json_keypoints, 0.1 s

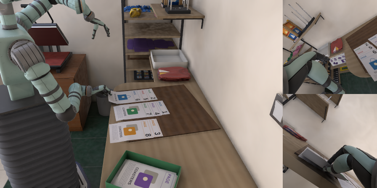R 438 -91 35, 69 -23 -69, 56 -44 70, 0, tips 13 32 106, 14 42 105, 5 37 58. L 466 40 365, 0 0 -100, -100 0 0, 81, tips 13 10 103, 18 -89 104, 3 -90 105. Base. Camera -56 -1208 722, 47 73 -49, 84 -54 0
{"right": {"points": [355.7, -62.6, 117.5, 432.4, -86.3, 27.8, 443.6, -95.0, 41.9], "thumb": [12.5, 31.6, 105.7], "index": [14.2, 42.3, 105.2], "middle": [5.2, 36.7, 58.3]}, "left": {"points": [465.9, 40.2, 485.4, 415.8, 40.1, 365.3, 516.4, 40.1, 365.5], "thumb": [12.7, 10.3, 103.3], "index": [17.8, -89.0, 104.3], "middle": [3.4, -89.5, 105.2]}, "base": [0.0, 0.0, 0.000]}

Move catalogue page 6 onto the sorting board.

{"right": {"points": [356.6, -63.6, 117.5, 432.7, -86.3, 27.0, 444.2, -95.5, 41.3], "thumb": [13.5, 39.5, 103.6], "index": [15.2, 35.9, 103.0], "middle": [5.2, 36.6, 58.9]}, "left": {"points": [465.5, 40.1, 485.3, 415.5, 40.1, 365.2, 516.1, 40.1, 365.4]}, "base": [-0.1, 0.0, 0.000]}
